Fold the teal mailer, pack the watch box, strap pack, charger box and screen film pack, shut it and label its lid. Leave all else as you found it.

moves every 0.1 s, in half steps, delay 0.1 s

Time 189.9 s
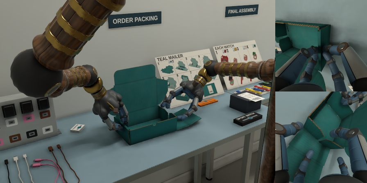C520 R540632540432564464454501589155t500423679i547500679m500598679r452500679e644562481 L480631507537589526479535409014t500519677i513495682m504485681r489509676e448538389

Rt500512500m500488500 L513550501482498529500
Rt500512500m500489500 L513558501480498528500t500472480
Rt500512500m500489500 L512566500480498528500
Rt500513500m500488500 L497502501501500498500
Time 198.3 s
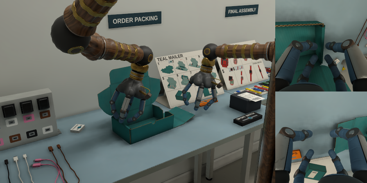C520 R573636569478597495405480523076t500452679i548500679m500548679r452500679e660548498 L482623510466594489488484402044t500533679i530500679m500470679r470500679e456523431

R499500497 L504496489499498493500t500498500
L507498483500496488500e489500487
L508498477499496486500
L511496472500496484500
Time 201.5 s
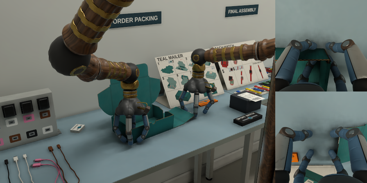C520 R571644568496600498402497518076t500452679i548500679m500548679r452500679e650545504 L490643496500598480491480402039t500531679i531500679m500473677r470500679e458536418

R491480488486502529500 Lm502487506
R485476482487504532500 Lm502487506
R479470477489506528500 Lm502486506
R468468471493506521500i504503501e512512479 Lm503485506
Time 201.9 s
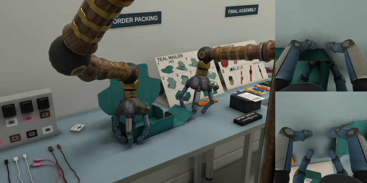C520 R568640566478597489404481520076t500452679i545498678m499548679r452500679e654548500 L491643496499598480491480402039t500531679i531500679m499473677r470500679e458536418

R465468469498506512500
R461468467499504506500i507504502 Lm503484506
R460466469 Lm503483506
R461466471i507503502
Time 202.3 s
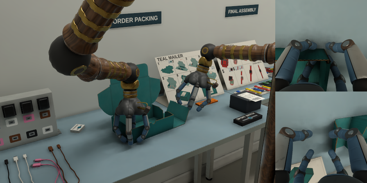C520 R560632559467593487408471524076t500452679i546500678m500548679r452500679e656551495 L490643496500598480491480402040t500531679i531500679m500472678r470500679e458536418

R459470470i506502501 Lm503482507
R460474469500500500500i505501501
R458476468498500503500i503500500 Lm503481507
R454482468497500505500i502499500e485502503
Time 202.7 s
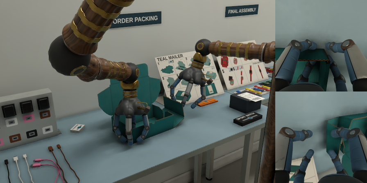C520 R553626554467593487408471524076t500452679i550502679m500548679r452500679e655551495 L490643496500598480491480402040t500531679i531500679m500472678r470500679e458536418

R454492468496500507500i501499500e482502504 Lm503480507
R454498468494500510500
R454502468490498513500i500500501 Lm503479507
R466502474491498511500
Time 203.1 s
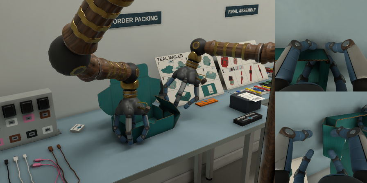C520 R543624548462591483409466525076t500452679i550500679m500548679r452500679e651553494 L490643496500598480491480402040t500531679i531500679m500471678r470500679e458536418

R484502487i500500501 Lm503478508
hold
Ri500499500
Lm503477508
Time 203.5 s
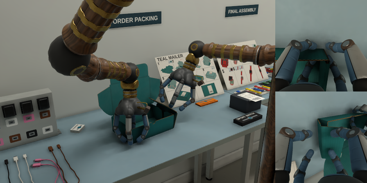C520 R538624544457588479411463526076t500452679i549501679m500548679r452500679e649554493 L490643496500598480491480402041t500531679i531500679m500471678r470500679e458536418

R492504493496500507500t500506500i494499500m500494500r506500500
R477508483490500517500 Lm503476508
R467512477489498519500
R462516479492496510500t500503499i496500499m500496499r504500499
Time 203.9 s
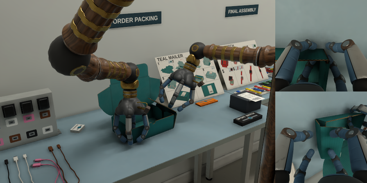C520 R535625542450583475414457528066t500458679i545500679m500543679r457500679e647556491 L490643496499598480491480402041t500531679i531500679m500471678r470500679e458536418

R459516484500494500500t500500499i497500500m500499500r501500500 Lm502475508
R461516488507492492500t500499500i496500500
R469518490510492485500i498501500
R479520493514496478500e474482531 Lm502474508
